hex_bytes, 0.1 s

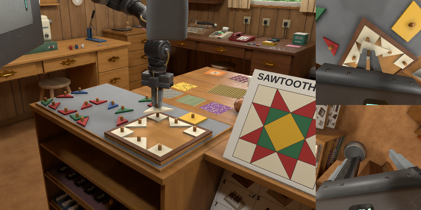R 3 16 223, 0 100 0, 3 0 -100, 110. L -1 422 1066, 0 100 0, 92 0 -40, 10. Base. Camera 1318, 0 37 93, 100 0 0

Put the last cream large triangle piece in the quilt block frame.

8008008008008008000007188C67FC8087FA727FFF800800800
